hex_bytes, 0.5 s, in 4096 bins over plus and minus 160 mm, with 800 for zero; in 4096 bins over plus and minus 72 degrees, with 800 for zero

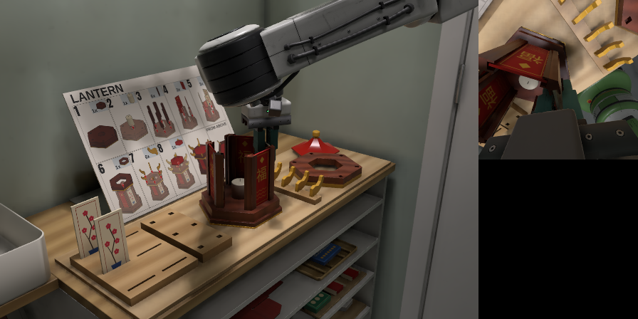R 54 399 999, 0 100 0, 95 0 32, 16. Base. Camera 527, 0 38 93, 100 1 0

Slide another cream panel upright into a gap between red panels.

7F47E45CD7FF80080CD35800800800
